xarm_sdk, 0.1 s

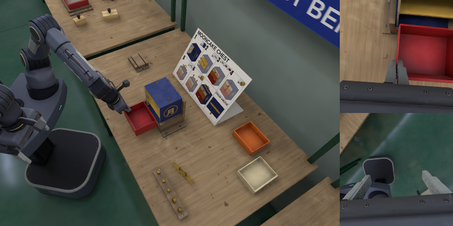R 406 -310 343, 0 0 -100, 0 -100 0, 110. L 577 41 93, 31 26 -91, 64 -77 0, 2. Base. Camera 886 -587 1023, -9 56 -82, 99 17 0
right.set_servo_cartesian([405.9, -310.3, 342.7, -179.9, 0.1, 0.0])
right.set_gripper_position(850)
left.set_servo_cartesian([576.5, 41.0, 93.0, -179.9, -23.9, 39.7])
left.set_gripper_position(17)
base.move(0.0, 0.0, 0.0)

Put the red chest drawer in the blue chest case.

right.set_servo_cartesian([405.7, -310.3, 342.7, -179.9, 0.1, 0.0])
left.set_servo_cartesian([578.0, 42.2, 93.3, -180.1, -24.1, 39.8])
left.set_gripper_position(0)
base.move(0.0, 0.3, 0.0)
